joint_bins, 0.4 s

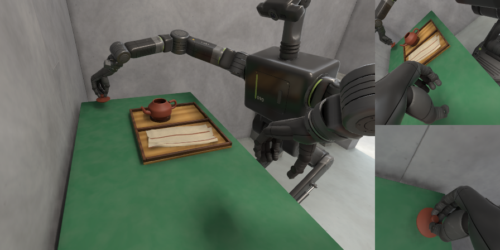R joints 124 56 -121 68 77 -59 53, 649 -515 70, 0 0 -100, 81 -59 0, 9, tips 15 35 124, 21 61 126, 4 57 125, -12 53 122, -28 55 109. L joints 103 67 -66 96 129 -99 -59, 426 295 174, 0 0 -100, 18 98 0, 40, tips 15 -19 125, 21 -74 125, 4 -74 125, -13 -74 122, -28 -77 109. Torso joints 159. Base. Camera 788 481 466, -46 -73 -51, -86 51 4

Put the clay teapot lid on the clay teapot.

163 144 121 193 114 93 165 0 129 130 127 129 126 128 128 128 128 128 128 128 128 128 128 128 128 128 128 128 128 128 106 128 128 128 128 128 128 128 128 128 128 128 128 128 128 128 128 128 128 128
